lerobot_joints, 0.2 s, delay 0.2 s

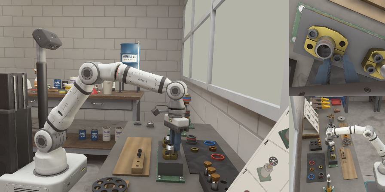R joints 10 32 73 0 76 138, 662 -100 91, 0 0 -100, -53 85 0, 21. Torso joints 277. Base. Camera 679 -957 397, -16 98 -13, 99 17 2
{"j1.pos": 9.6, "j2.pos": 31.6, "j3.pos": 72.6, "j4.pos": 0.3, "j5.pos": 75.7, "j6.pos": 138.2, "grip.pos": 19, "t1.pos": 277.1, "forward.pos": 0.0, "left.pos": 0.0, "turn_left.pos": 0.0}

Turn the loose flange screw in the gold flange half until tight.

{"j1.pos": 9.3, "j2.pos": 30.6, "j3.pos": 74.2, "j4.pos": 0.2, "j5.pos": 75.3, "j6.pos": 84.8, "grip.pos": 19, "t1.pos": 277.2, "forward.pos": -0.1, "left.pos": 0.0, "turn_left.pos": 0.0}
